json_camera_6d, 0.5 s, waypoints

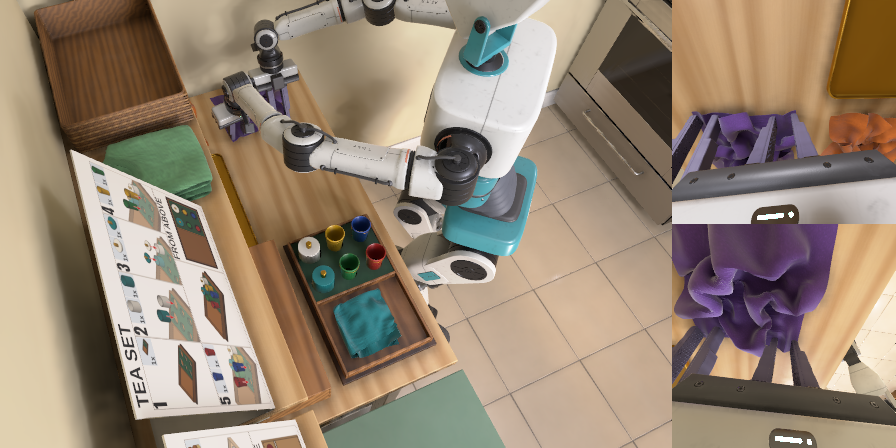R -159 -308 1565, 9 70 71, 92 -34 22, 24. L -282 -264 1537, -17 26 95, -85 45 -28, 27. Base. Camera 1230, 3 -49 -87
{"right": {"position": [-0.159, -0.308, 1.565], "rotation": [-0.394, -0.634, 0.666, 0.915, -0.338, 0.219], "gripper": 0.024}, "left": {"position": [-0.282, -0.264, 1.537], "rotation": [0.501, 0.854, -0.143, -0.848, 0.451, -0.279], "gripper": 0.027}, "base": [0.000, 0.000, 0.000]}

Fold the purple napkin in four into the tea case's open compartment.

{"right": {"position": [-0.158, -0.305, 1.569], "rotation": [-0.394, -0.633, 0.667, 0.915, -0.339, 0.219], "gripper": 0.020}, "left": {"position": [-0.282, -0.261, 1.541], "rotation": [0.503, 0.851, -0.150, -0.848, 0.451, -0.278], "gripper": 0.020}, "base": [0.000, 0.000, 0.000]}
